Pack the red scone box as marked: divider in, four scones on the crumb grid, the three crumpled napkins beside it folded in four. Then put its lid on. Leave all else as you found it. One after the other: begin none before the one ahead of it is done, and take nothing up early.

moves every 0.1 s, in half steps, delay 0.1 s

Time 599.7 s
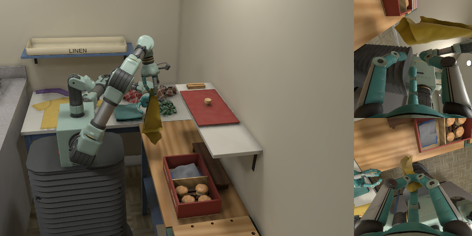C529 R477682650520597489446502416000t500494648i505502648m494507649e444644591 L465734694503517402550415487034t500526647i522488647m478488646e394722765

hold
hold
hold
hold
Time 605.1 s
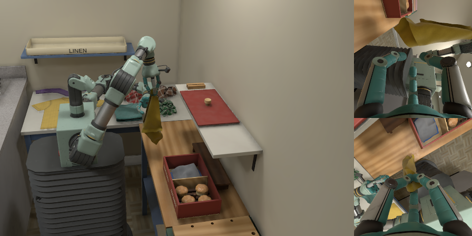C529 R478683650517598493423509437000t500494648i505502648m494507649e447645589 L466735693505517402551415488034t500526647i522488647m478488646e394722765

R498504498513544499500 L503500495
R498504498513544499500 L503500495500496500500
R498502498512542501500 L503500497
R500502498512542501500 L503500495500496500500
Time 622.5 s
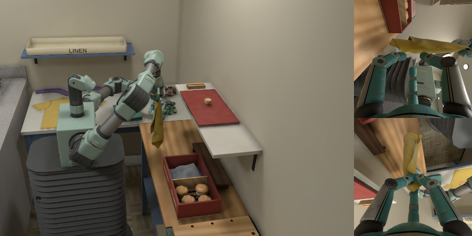C529 R479691653503596527413489548000t500494647i505503648m494507649e462653570 L484738690507514401551414491034t500526647i522488647m478488646e410724761

R497496497501454486500
R497496497501454486500
R497496497499454485500
R498496498499456485500
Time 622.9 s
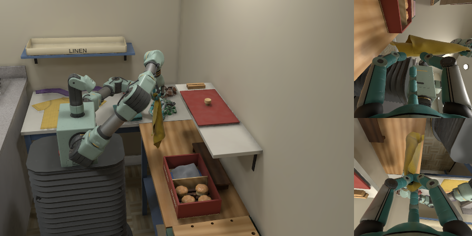C529 R479691653503596528403496525000t500494647i505503648m495507649e463653570 L484738690507514401551414491034t500526647i522488647m478488646e410724761

R498496500499456485500
R498498500499454485500
R497498497499454485500
R497498497499454485500
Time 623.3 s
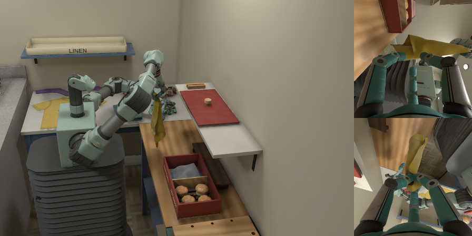C529 R479690653504596528400504498000t500494647i505503648m495507649e463654570 L484738690507514401551414491034t500526647i522488647m478488646e410724761

R497496497499454485500
R498496498499454485500
R498496498499454485500
R498498498499456485500
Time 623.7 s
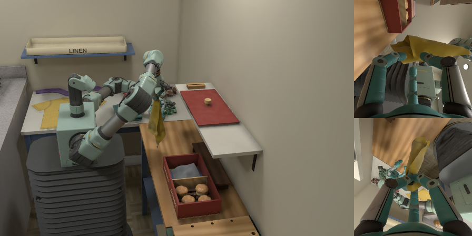C529 R479690653504596529405513471000t500494647i505503648m495508649e464655570 L484738690507514401551414491034t500526647i522488647m478488646e410724761

R498498498499456485500
R498498498499456485500
R497496497499454485500
R497496497499456485500
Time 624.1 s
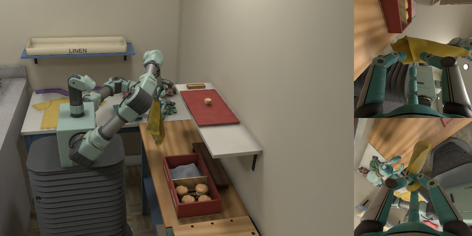C529 R479690653505596529420521444000t500494647i505503648m495508649e465655570 L484738690507514401551414491034t500526647i522488647m478488646e410724761

R497496497500470490500
hold
R498498498500496498500
hold
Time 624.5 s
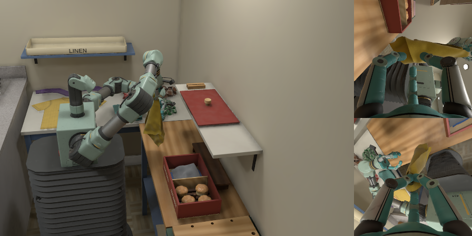C529 R479690653505595530431525432000t500494647i505503648m495508649e465656570 L484738690507514401551414491034t500526647i522488647m478488646e410724761

hold
R498498498499486496500
R498498498498470489500
R497496497499458485500
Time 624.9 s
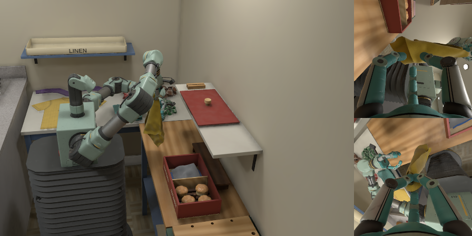C529 R479690654505595530437526427000t500494647i505503648m495508649e465656570 L484738690507514401551414491034t500526647i522488647m478488646e410724761

R497496497499454485500
R498498498499454485500
R498498498499454485500
R498498500497454485500
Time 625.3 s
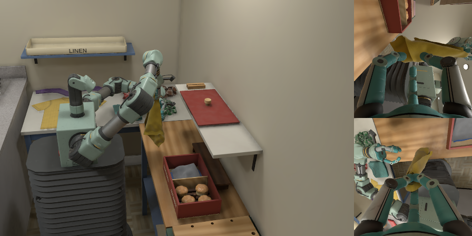C529 R479690654505595530462530413000t500494647i505502648m495508649e466656570 L484738690507514401551414491034t500526647i522488647m478488646e410724761

R497496497498454483500
R497496497497454485500
R497496497499456485500
R498496498499456485500
